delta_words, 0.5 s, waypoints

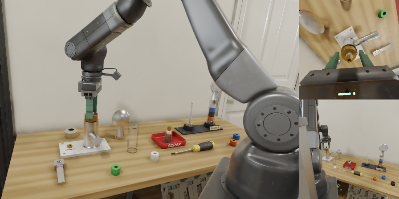R -189 270 745, 0 100 0, 3 0 -100, 60. Base. Camera 415, 2 26 96, 100 -8 0

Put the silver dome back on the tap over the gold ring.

R left 16 up 57 away 13 ccw 18 open 10 B501500500
